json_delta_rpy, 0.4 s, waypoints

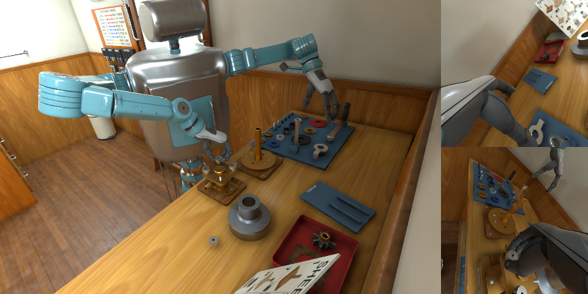R 354 8 939, 0 -1 -100, 40 92 -1, 17, tips 15 31 124, 23 63 125, 6 63 125. L 444 356 1052, 0 0 -100, -100 0 0, 96, tips 15 12 123, 24 -106 124, 6 -106 125. Base. Camera 959 -231 1397, -78 33 -54, 44 89 -9

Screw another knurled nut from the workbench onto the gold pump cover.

{"right": {"position": {"x": 1.4, "y": 0.5, "z": 0.1}, "rotation": {"roll": -0.1, "pitch": 0.0, "yaw": -48.4}, "grip": 0.01, "thumb": {"thumb_x": 3.9, "thumb_y": 28.0, "thumb_z": -10.9}, "index": {"index_x": -1.4, "index_y": -14.4, "index_z": -5.0}, "middle": {"middle_x": -0.4, "middle_y": -14.1, "middle_z": -6.0}}, "left": {"position": {"x": 0.1, "y": 0.2, "z": 0.2}, "thumb": {"thumb_x": 0.0, "thumb_y": 0.0, "thumb_z": 0.2}, "index": {"index_x": 0.1, "index_y": 0.5, "index_z": 0.1}, "middle": {"middle_x": 0.0, "middle_y": -0.2, "middle_z": 0.0}}}
